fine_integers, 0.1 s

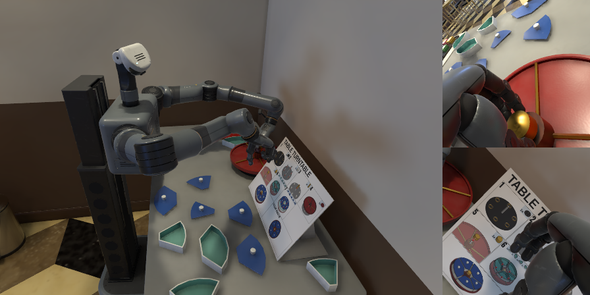R 546 -134 253, 0 0 -100, 92 38 0, 56, tips 17 11 124, 27 83 125, 6 83 125, -13 40 66. L 614 201 106, -1 0 -100, 63 77 0, 29, tips 18 -20 124, 25 -67 124, 6 -63 124, -14 -42 56. Base. Camera 349 -1037 841, 5 86 -51, 100 -4 2
54621,-13362,25291,-17443,-26099,-45,5634,1734,1053,12357,2686,8325,12498,560,8349,12485,-1310,4008,6642,61352,20076,10649,-10527,-29516,38,2877,1762,-1962,12361,2530,-6659,12443,560,-6319,12409,-1352,-4244,5647,0,0,0

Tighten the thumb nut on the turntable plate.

54614,-13364,25240,-17443,-26098,-39,5635,1725,1068,12357,2732,8396,12497,560,8392,12488,-1335,4071,6577,61322,20103,10677,-6491,-30636,-77,3610,1761,-1552,12363,2581,-7262,12444,560,-7073,12411,-1347,-4195,5843,-5,0,-4
